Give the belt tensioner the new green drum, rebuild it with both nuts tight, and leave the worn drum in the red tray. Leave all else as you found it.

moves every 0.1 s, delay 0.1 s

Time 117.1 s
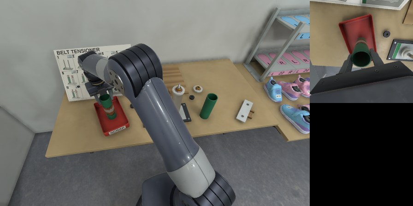C551 R437649373500600500587500550052e488554314 E492551

R501499500500500500516
hold
hold
hold
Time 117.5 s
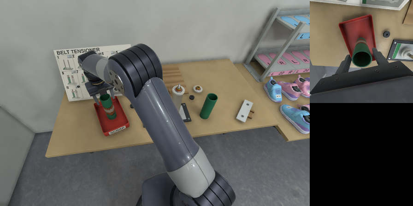C551 R437649373500600500587500550068e488554315 E492551

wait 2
R501495499
R501490499
R501481499
R503472499
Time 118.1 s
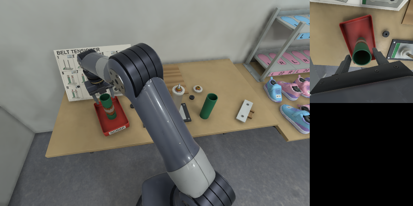C551 R437645373501600500587500550068e489553314 E492551

R512464499500503501500
R523461499500506501500
R535464499500508500500
R543469500500509500500
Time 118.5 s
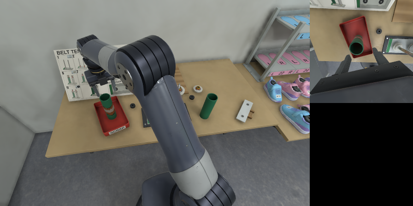C551 R446630373500600500590500543068e497545309 E492551

R548475500500509500500
R550478499500510500500
R551481499500511499500
R553483500500512499500
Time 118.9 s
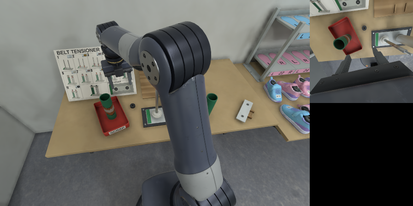C551 R467620373500600501596500529068e509537302 E492551

R554486500499512500500
R554488499500512500500
R554489499500512499500
R553491500500512499500
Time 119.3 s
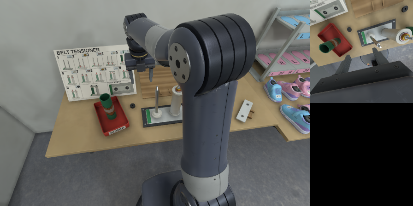C551 R490615373500600500599500511068e520532296 E492551

R555493500500513500500
R554494500500512500500
R554496500500512499500
R555498500500512499500
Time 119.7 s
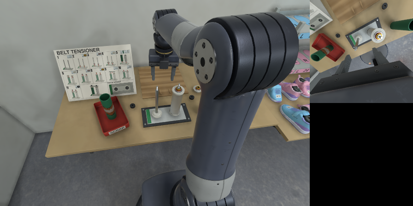C551 R513612373500600500600500492068e527530292 E492551

R554500500500511500500
R555502500500511500500
R554505500500510499500
R554508500500509499500
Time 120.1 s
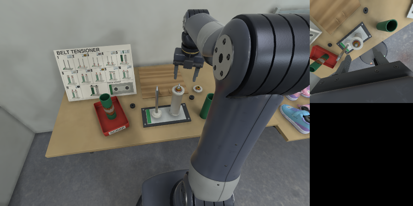C551 R536613373500600500597501476068e533530291 E492551

R553513501500508500500
R550517501500506500500
R547524500500503499500
R544530500500501499500
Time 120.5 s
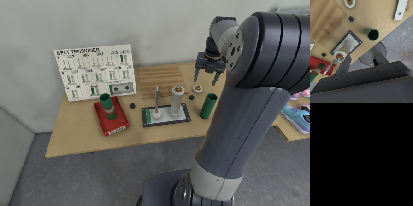C551 R559621373499600500595501468068e539531296 E492551

R533536501
R523540501
R512533500
R505522499
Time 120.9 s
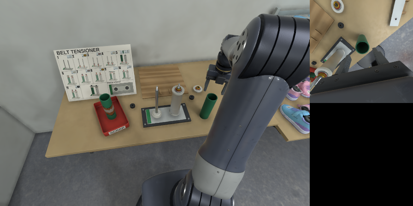C550 R572634379500600500596500471068e551532308 E492551

R501509499
R500503499
hold
hold
hold
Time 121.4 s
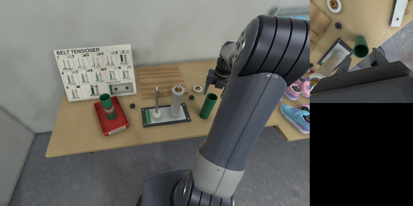C550 R573636379500600500596500471068e551533309 E492551

hold
R500500500
R499500500
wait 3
R500505500
R501510501
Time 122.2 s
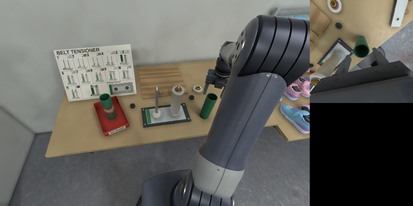C550 R572637379500600500596500471068e551533310 E492551

R501517501
R500521500
R500519500
R500513500
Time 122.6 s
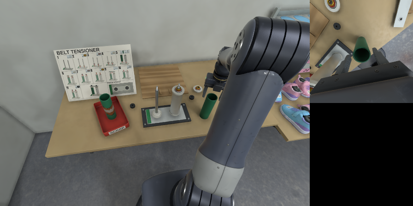C550 R572644379500600500596500471068e552535314 E492551

R500506499
hold
hold
R500500500500500500472
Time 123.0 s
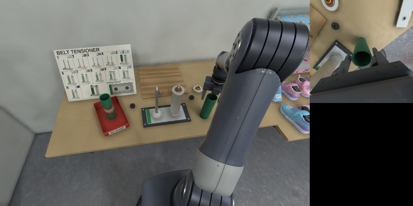C550 R572647379500600500596500471068e552536314 E492551

hold
hold
R500499499
hold
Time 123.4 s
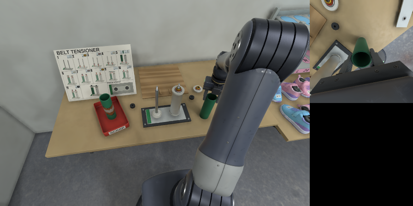C550 R572647379500600500596500471052e552536315 E492551

hold
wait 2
R500489499
R500478499
R500463500500498500500
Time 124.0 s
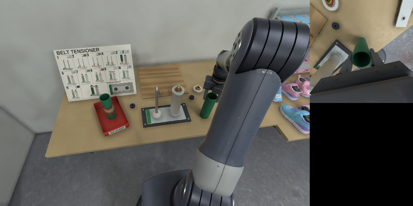C550 R572643379500600500596500471052e552535312 E492551

R498453499500496500500
R495445499501494500500
R493446499501493500500
R490446499500492500500
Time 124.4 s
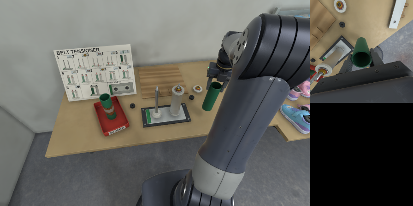C550 R571622379500600500598500479052e549530303 E492551

R487447499500492500500
R483450499500492500500
R479451499500492500500
R474453499500491500500
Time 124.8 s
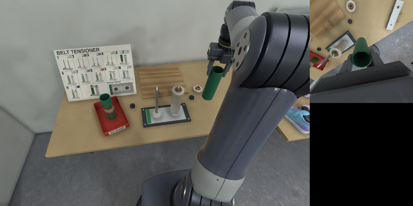C550 R563599379500600500600500492052e545527297 E492551

R470455499500491500500
R466460499500491500500
R462464499501491500500
R458469499501492500500
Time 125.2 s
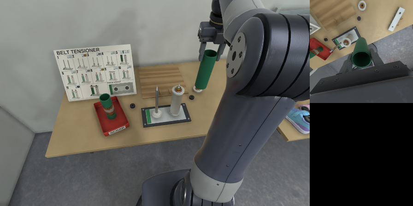C551 R546585374500600500600500501052e535529289 E492551

R454473499500492500500
R452480499500493501500
R450487499500494501500
R449495499500496500500
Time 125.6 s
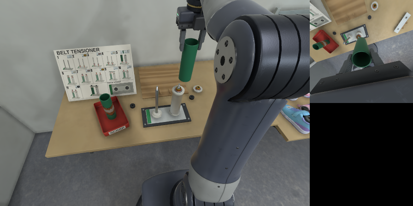C551 R525576374500600500599500512052e530529289 E492551

R449502499500497500500
R454512499
R461520500
R476520500
